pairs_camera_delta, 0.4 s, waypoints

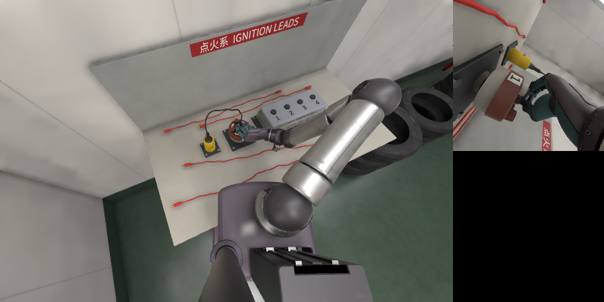R 71 -124 847, -57 -67 48, -82 51 -26, 7, tips 12 35 123, 24 56 124, 6 58 125, -10 43 56, -22 42 51. Base. Camera 836, 0 -43 -90

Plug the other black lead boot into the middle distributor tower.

position x=+0 y=-1 z=-1 rotation rx=-0.1 ry=+0.1 rz=+0.0 grip=+5 thumb thumb_x=+0 thumb_y=-3 thumb_z=+0 index index_x=+0 index_y=+4 index_z=+0 middle middle_x=+0 middle_y=+4 middle_z=+0 ring ring_x=+0 ring_y=-1 ring_z=+0 little little_x=+0 little_y=+0 little_z=+0 | base forward=+0 left=+0 turn_left=+0.0
